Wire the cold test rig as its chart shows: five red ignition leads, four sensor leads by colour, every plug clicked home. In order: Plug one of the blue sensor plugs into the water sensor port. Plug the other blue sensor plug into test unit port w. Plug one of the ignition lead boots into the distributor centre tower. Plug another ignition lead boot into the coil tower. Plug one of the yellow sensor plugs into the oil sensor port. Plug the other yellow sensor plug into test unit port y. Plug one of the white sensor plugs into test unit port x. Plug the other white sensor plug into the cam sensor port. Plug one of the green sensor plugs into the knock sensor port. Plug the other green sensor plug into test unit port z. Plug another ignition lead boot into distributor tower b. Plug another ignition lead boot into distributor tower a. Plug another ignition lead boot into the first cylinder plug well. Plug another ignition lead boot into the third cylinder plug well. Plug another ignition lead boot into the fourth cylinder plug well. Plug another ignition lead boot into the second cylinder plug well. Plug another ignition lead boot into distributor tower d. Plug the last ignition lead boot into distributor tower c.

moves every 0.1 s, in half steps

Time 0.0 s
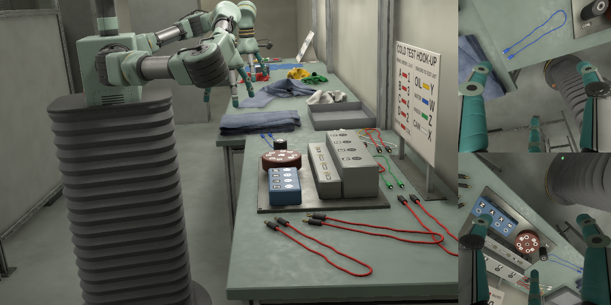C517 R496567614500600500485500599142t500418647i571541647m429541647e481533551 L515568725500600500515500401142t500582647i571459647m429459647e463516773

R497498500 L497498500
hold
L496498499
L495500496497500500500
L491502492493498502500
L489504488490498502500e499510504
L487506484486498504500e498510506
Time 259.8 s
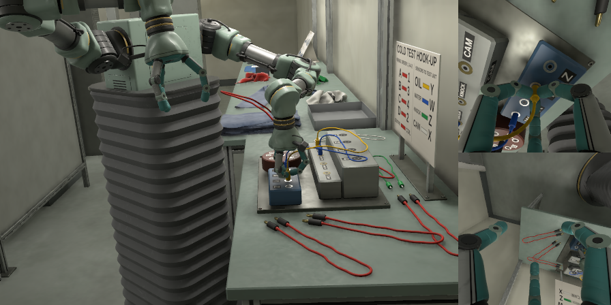C517 R467547510515597479542513590100t500442647i550529647m450529646e388490515 L533620578504600506444507418008t500513631i510494631m489494631e555557640

L499520502
L499516502
hold
hold
L499510502
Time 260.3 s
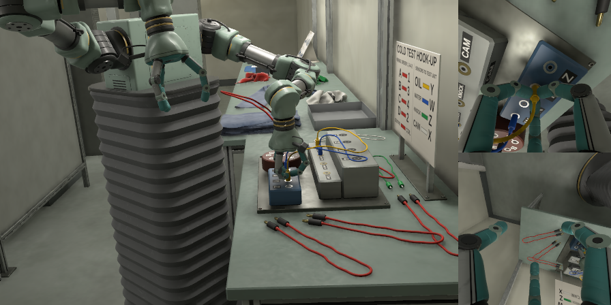C517 R467547510515597479542513590100t500442647i550529647m450529646e389491515 L533621578504600505444507418009t500513631i510494631m489494631e554558640

L499504502
L499498502
L499496502
hold
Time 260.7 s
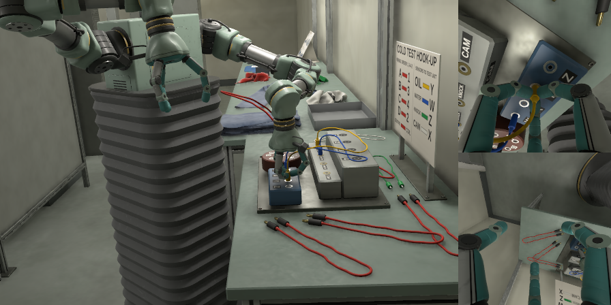C517 R468547510515597479542513590100t500442647i550529647m450529646e389491515 L533621578503600506444507418008t500513631i510494631m489494631e555558640

L499496502
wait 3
Lt500492494i488507491m513507491
Lt500501500i499500500m501500500
Lt500502500i501499500m499499500
Lt500503500i502499500m498498500
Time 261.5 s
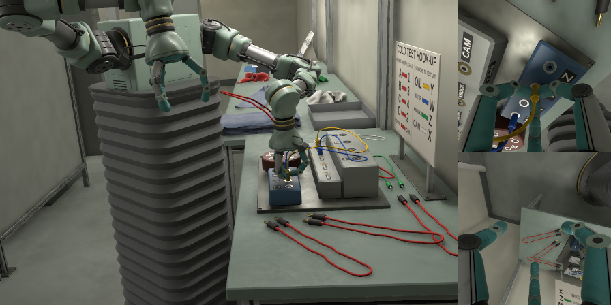C517 R467547510515597479542513590100t500442647i550529647m450529646e388490515 L533620578504600506444507418012t500514631i512493632m488494632e555558640

Lt500503500i502499500m498499500
Lt500501500
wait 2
L499490504t500502500i502499500m499499500
L497478503m498499500
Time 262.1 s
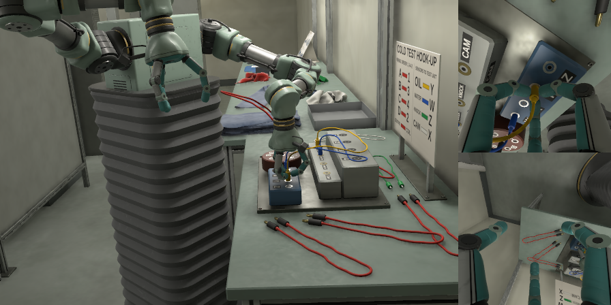C517 R467547510515597479542513590100t500442647i550529647m450529646e388490515 L533620578504600506443507418015t500516631i513492632m486493632e555557640

L499456502i502499500m498498500
L497434500t500501501i502499500
L498406499500498500500t500501501
L499378502498496499500i501499501
